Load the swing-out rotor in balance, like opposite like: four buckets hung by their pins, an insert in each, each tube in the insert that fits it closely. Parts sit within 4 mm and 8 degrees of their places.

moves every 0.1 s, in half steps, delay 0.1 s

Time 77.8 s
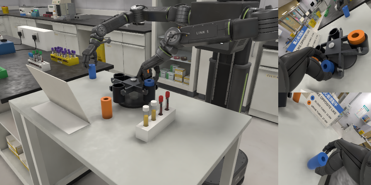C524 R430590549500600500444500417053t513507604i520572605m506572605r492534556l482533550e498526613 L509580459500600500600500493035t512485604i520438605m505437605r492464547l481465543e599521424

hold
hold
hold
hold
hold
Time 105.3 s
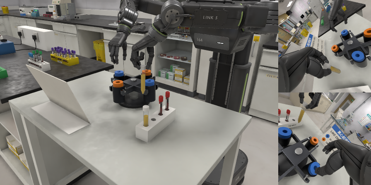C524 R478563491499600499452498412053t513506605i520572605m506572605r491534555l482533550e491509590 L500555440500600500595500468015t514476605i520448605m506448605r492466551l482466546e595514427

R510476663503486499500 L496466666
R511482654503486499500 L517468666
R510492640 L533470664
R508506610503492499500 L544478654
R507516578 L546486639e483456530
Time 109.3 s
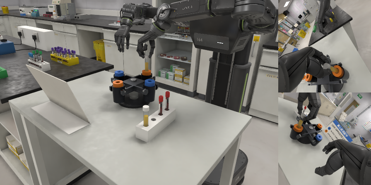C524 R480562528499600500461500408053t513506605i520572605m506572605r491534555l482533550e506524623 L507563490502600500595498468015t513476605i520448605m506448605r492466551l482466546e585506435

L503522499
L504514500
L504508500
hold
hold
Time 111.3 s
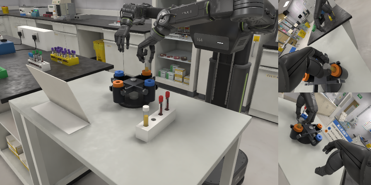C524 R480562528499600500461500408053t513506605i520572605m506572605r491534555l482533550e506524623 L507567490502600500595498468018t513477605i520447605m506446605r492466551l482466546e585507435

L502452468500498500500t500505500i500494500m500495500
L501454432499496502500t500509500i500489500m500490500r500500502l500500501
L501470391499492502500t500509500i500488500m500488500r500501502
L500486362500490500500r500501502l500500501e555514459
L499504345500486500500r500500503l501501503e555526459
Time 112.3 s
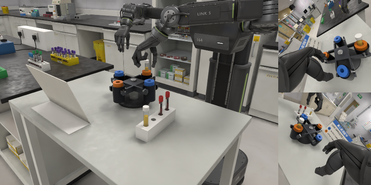C524 R480562528499600500461500408053t513506605i520572605m506572605r491534555l482533550e506524623 L505562448501600500598499480044t513489605i520433605m506432605r492466555l482467550e600513424

L500524336499482502500
L500528341499484502500
L499532350499486502500
L501536365499490502500e479536508
L500538396498492503500e476532508
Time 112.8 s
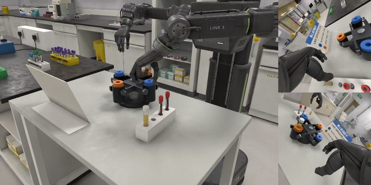C524 R480562528499600500461500408053t513506605i520572605m506572605r491534555l482533550e506524623 L504567417501600501600500490044t513489605i520433605m506432605r492466555l482467550e600521423

L501536427
L502524461
L503514481
hold
hold
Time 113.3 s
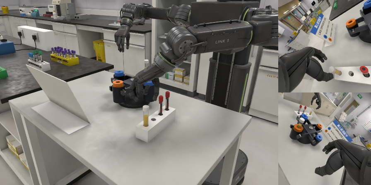C524 R480562528499600500461500408053t513506605i520572605m506572605r491534555l482533550e506524623 L504573405499600500600501493044t513489605i520433605m506432605r492466555l482467550e598525424

hold
hold
L502498501
hold
hold
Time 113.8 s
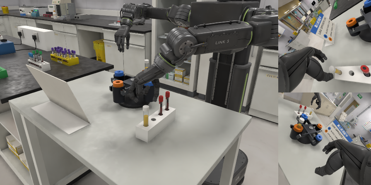C524 R480562528499600500461500408053t513506605i520572605m506572605r491534555l482533550e506524623 L504573405499600500600501493044t513489605i520433605m506432605r492466555l482467550e598525424

hold
hold
hold
hold
hold
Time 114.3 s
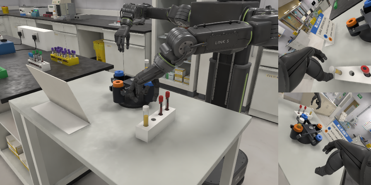C524 R480562528499600500461500408053t513506605i520572605m506572605r491534555l482533550e506524623 L504573405499600500600501493044t513489605i520433605m506432605r492466555l482467550e598525424

hold
L503510502501500498500t500495500i500505500m500505500
L503522502
L503534502t500495500i500505500m500505500
L503538502t500495500i500505500m500505500
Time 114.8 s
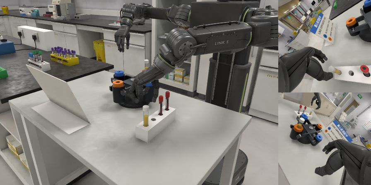C524 R480562528499600500461500408053t513506605i520572605m506572605r491534555l482533550e506524623 L504575405500600500600500493036t513485605i520437605m506437605r492466555l482467550e598526424

L504534500t500495500i500505500m500505500
L504528500t500495500i500505500m500505500
Lt500494499i500505500m500505500
Lt500494499i500505500m500505500
Li499505500m500505500
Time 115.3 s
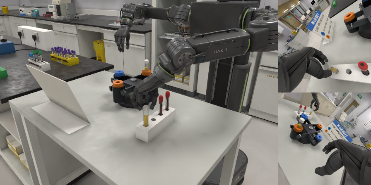C524 R480562528499600500461500408053t513506605i520572605m506572605r491534555l482533550e506524623 L504581405500600500600500493021t513478605i520444605m506444605r492466555l482467550e597529424

Lt499497500i499505500m500505500
Lt499502500i500505500m500501500
Lt500499499i500501499m500501499
Lt501495499m499502499r499500498l500500499
Ll500500498
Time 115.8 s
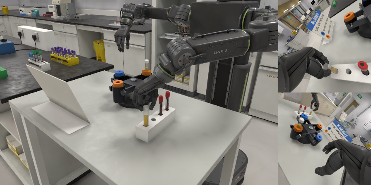C524 R480562528499600500461500408053t513506605i520572605m506572605r491534555l482533550e506524623 L504581405500600500600500493016t513477604i520449605m506447605r492466555l482467550e597529424

Li500501500r500500497
Lt500496499m500503499l500500498
Li499503500r500499498
Ll500499498
hold
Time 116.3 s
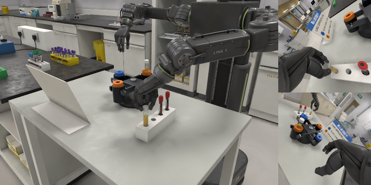C524 R480562528499600500461500408053t513506605i520572605m506572605r491534555l482533550e506524623 L504581405500600500600500493015t513476604i520448605m505448605r492466552l482467547e597529424

hold
hold
hold
L503500502
hold
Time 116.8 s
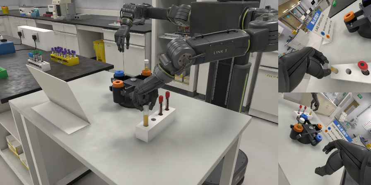C524 R480562528499600500461500408053t513506605i520572605m506572605r491534555l482533550e506524623 L504581405500600500600500493015t513476604i519448605m505448605r492465551l482466546e597529424

hold
hold
hold
hold
L503478502
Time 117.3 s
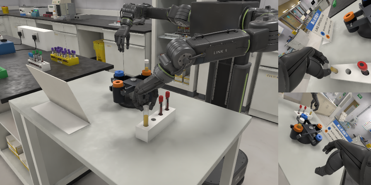C524 R480562528499600500461500408053t513506605i520572605m506572605r491534555l482533550e506524623 L504581405500600500600500493015t513476604i519448605m505448605r492465551l482466546e598529424

L502452504
L495416516
L486394534e488444507
L466392568e475436517
L449404602
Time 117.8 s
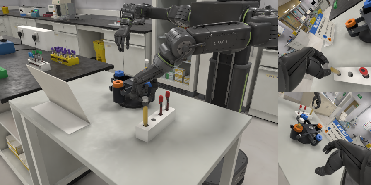C524 R480562528499600500461500408053t513506605i520572605m506572605r491534555l482533550e506524623 L503569408500600500600500493015t513476604i519448605m505448605r492465551l482466546e597521425

L434420629500498500500
L428432642t499496499i500501499
L425438647e429452559
L427442648
L429448644
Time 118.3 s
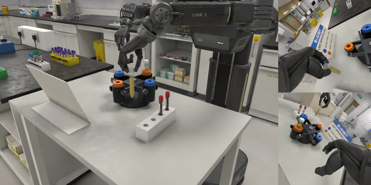C524 R480562528499600500461500408053t513506605i520572605m506572605r491534555l482533550e506524623 L489554433500600500600500494015t513476604i520448605m505448605r492465551l482466546e585511434

L434460633
L447480609
L462500578
L480508546
hold
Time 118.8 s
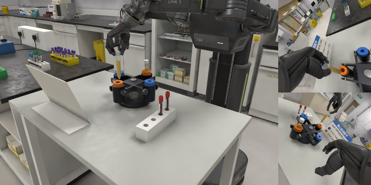C524 R480562529499600500461500408053t513506605i520572605m506572605r491534555l482533550e506524623 L478549456501600500600499494015t512476604i520448605m505448605r492465551l482466546e575509445

hold
hold
hold
hold
hold
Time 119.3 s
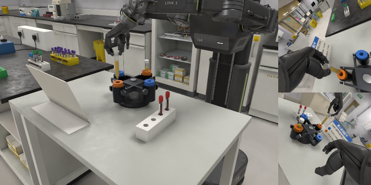C524 R480562528499600500461500408053t513506605i520572605m506572605r491534555l482533550e506524623 L477550457500600500600500494015t512476604i520448605m505448605r492465551l482466546e574509446

hold
hold
hold
hold
hold
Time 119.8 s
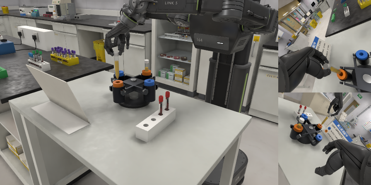C524 R480562528499600500461500408053t513506605i520572605m506572605r491534555l482533550e506524623 L477550457500600500600500494015t512476604i520448605m505448605r492465551l482466546e574509446

hold
L505504496498500499500
L506512494
L505520496497500501500
L504524498497500501500
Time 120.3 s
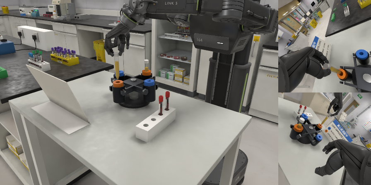C524 R480562528499600500461500408053t513506605i520572605m506572605r491534555l482533550e506524623 L477551457501600499600499494015t512476604i520448605m505448605r492465551l482466546e574510445

L503530499e497508501
L504536500
L504542500
L504544500
L504544500
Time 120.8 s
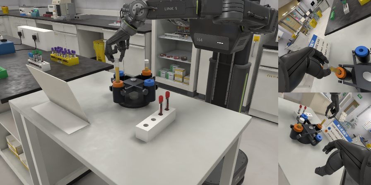C524 R480562528499600500461500408053t513506605i520572605m506572605r491534555l482533550e506524623 L477558457501600498600499494015t512476604i520448605m505448605r492465551l482466546e574512444

L504540500
L504536500
L506530502
L503522502
L504514500
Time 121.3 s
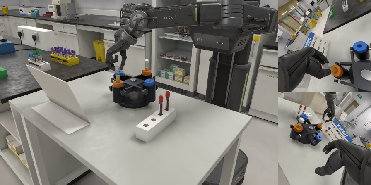C524 R480562528499600500461500408053t513506605i520572605m506572605r491534555l482533550e506524623 L477565457501600498600499494015t512476604i520448605m505448605r492465551l482466546e574515444

L504508500
hold
hold
hold
hold
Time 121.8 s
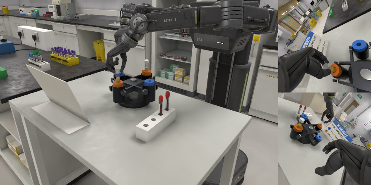C524 R480562528499600500461500408053t513506605i520572605m506572605r491534555l482533550e506524623 L477567457500600498600499494015t512476604i520448605m505448605r492465551l482466546e574516444

hold
hold
hold
hold
hold
